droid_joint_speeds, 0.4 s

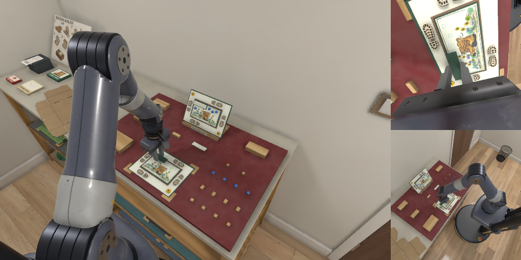R joints -26 50 93 0 37 117, 453 194 49, 0 0 -100, -100 1 0, 23. Torso joints 545. Base. Camera 61 -285 764, 58 43 -69, 59 -81 -1

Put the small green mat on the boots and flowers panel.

[-0.01, 0.02, 0.00, 0.00, -0.02, 0.01, 0.82, 0.000, 0.000, 0.000, 0.000]
